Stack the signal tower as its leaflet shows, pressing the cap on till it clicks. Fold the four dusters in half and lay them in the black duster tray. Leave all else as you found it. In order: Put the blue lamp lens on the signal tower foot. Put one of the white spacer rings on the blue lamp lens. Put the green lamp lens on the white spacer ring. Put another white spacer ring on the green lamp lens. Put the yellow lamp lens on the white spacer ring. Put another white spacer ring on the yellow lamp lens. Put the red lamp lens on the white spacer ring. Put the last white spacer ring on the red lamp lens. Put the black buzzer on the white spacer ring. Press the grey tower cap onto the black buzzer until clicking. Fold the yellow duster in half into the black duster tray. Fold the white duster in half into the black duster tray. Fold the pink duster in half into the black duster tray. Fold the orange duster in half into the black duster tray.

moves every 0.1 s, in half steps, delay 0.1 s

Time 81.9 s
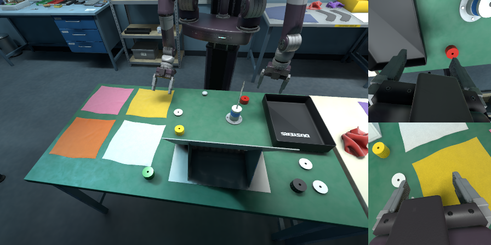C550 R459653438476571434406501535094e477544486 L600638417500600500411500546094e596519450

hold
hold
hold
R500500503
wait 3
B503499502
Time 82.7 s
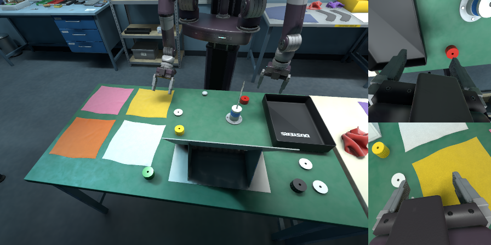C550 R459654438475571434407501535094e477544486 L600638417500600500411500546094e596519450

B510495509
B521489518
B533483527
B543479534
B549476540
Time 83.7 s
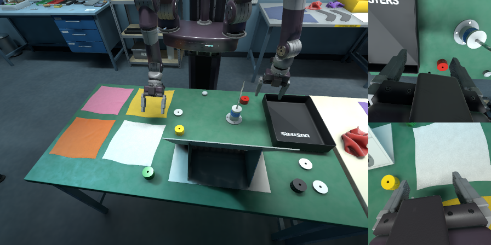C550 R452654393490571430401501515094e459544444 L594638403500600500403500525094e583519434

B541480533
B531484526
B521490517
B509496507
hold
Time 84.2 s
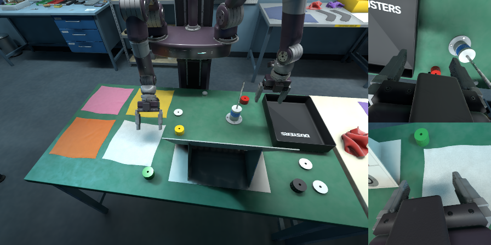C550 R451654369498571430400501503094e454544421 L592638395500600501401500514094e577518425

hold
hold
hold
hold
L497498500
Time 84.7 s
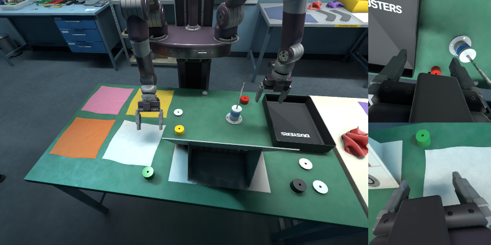C550 R452654369498571430400501503094e453544420 L592638395500600500401500514094e577519425

hold
hold
hold
R498504483
R500508463
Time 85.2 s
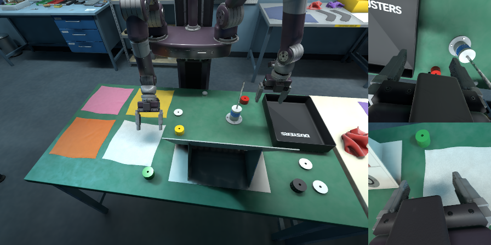C550 R452654369498571430400501503094e453544420 L592638395500600500401500514094e577519425

R501514446
R500516433
R501516428500498500500
R501516428
R501516428
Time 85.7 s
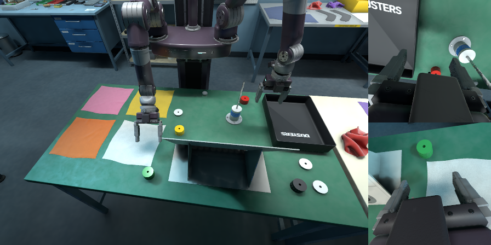C550 R452658353499571430400501503094e454551416 L592638395500600500401500514094e577519425

R501516428
R502516426
R502516429
R501512443
R500506463
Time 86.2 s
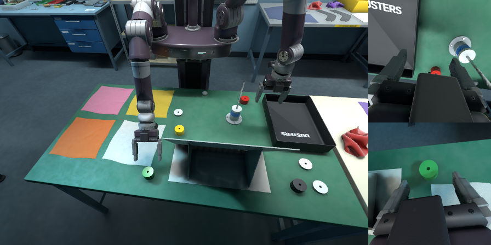C550 R453664332499571430400501502094e455564411 L592638395500600500401500514094e577519425

R500502484
R500498497
hold
hold
R499508496
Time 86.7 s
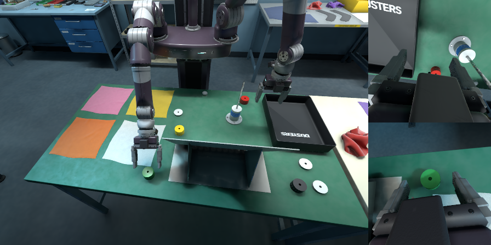C550 R453665327499571430400501502094e455568410 L592638395500600500401500514094e577519425

R498518489
R498528483500498500500
R497532479
R498528483
R499518490
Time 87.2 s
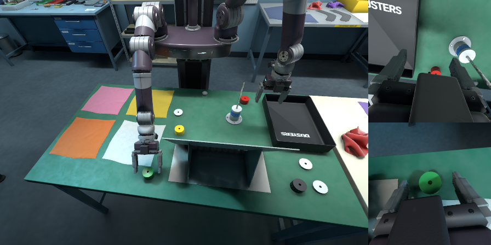C550 R453671323499571430400501501094e455577410 L592638395500600500401500514094e577519425

R499508496
hold
hold
R500496503499500498460
R500498503500500500460
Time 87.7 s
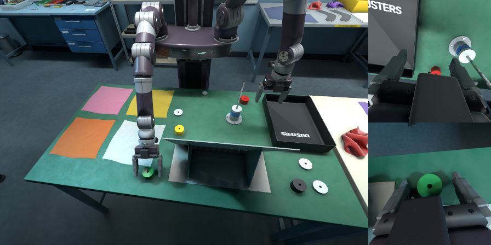C550 R453674321499571430400501501094e455582410 L592638395500600500401500514094e577519425

R498498501500500500460
R498498501500500500460
R500498503500500500490
R500496503500502500490
R498496501499500498490
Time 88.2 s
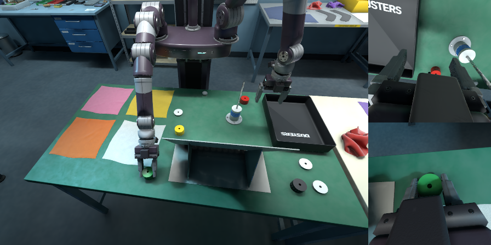C550 R453674321499571430400501502048e455582410 L592638395500600500401500514094e577519425

hold
R500498503500500500500
hold
hold
hold
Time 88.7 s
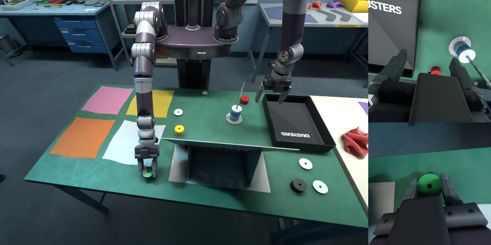C550 R453673321499571430400501502048e455582410 L592638395500600500401500514094e577519425

hold
R498476507
R499454514
R498438525
R499432538500500500500
R500432555
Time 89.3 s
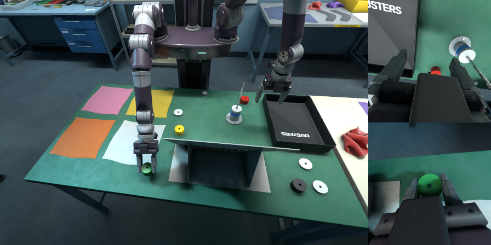C550 R453665324499571429400501502048e455571410 L592638395500600501401500514094e577519425

R504440571
R506446585
R506450595500498500500
R507452600
R507456600503498500500
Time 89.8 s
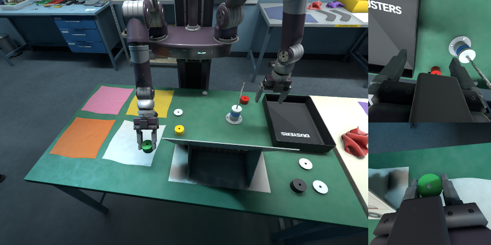C550 R455648346500570429400501501048e455543419 L592638395500600501401500514094e577519425

R509458593503498500500
R510458581502496499500
R510456563
R510454545500496500500
R521452527500494500500
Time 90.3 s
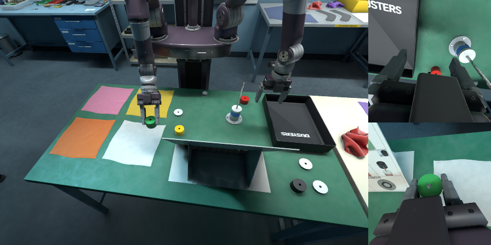C550 R457637366501571429400501499048e456530427 L592638395500600501401500514094e577519425

R534448515500492500500
R553444512500488500500
R568442515500482500500
R582442518500478500500
R592442523502476499500
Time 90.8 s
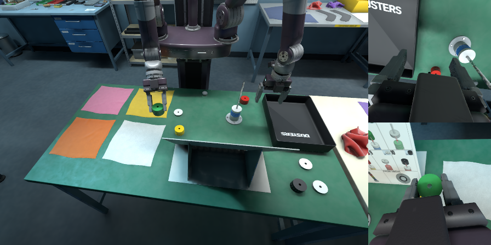C550 R469623371508571430401500489048e462518437 L592638395500600501401500514094e577519425

R597448529502474499500
R599454531499472498500
R596462533499472498500
R591472537502474499500
R585484537502476499500
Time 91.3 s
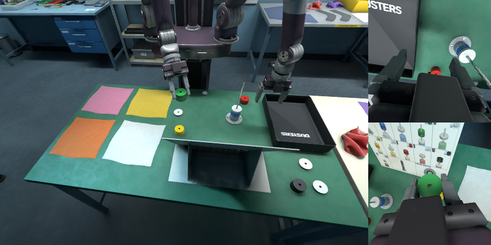C550 R494611378523571433406500467048e470508448 L592638395500600500401500514094e577519425

R580490534500478497500
R579494532499478498500
R579494532500478500500
R581494532502478499500
R584494530500478497500
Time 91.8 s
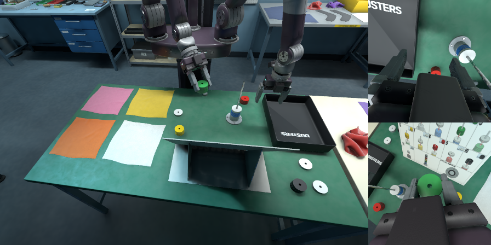C550 R516608386536571439414500449048e477507452 L592638395500600501401500514094e577519425

R587494530499478498500
R590496530500478500500
R593496533500478500500
R594496535500478497500
R595496539500478497500
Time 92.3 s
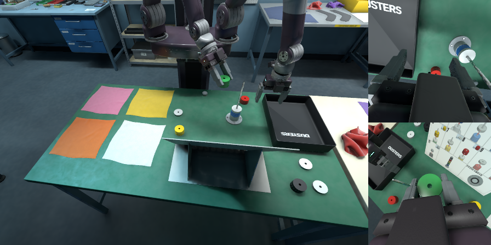C550 R543607394548571448427500432048e488510454 L592638395500600500401500514094e577519425

R594496540499478498500
R576496535499482498500
R552496526502488499500
R527498516
hold
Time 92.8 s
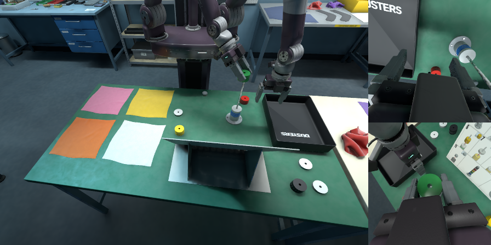C550 R562607402555571456437501422048e495513456 L592638395500600500401500514094e577519425

R498498504499498498500
hold
hold
R500500503498500501500
R503502503
